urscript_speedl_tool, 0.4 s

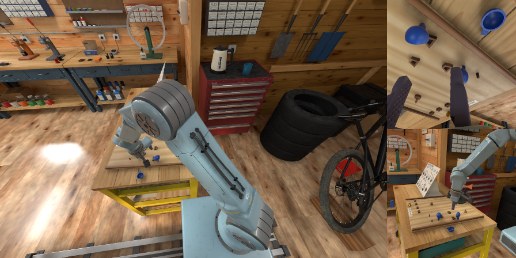R -264 587 344, -2 99 14, -58 11 -81, 53. Base. Camera 709, 0 74 67, 100 0 0

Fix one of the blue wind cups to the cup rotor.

speedl(in_tool([0.022, 0.173, 0.105, 0.21, -0.24, 0.86]), a=5)
rq_move(68)
set_base([0.000, 0.000, 0.000])
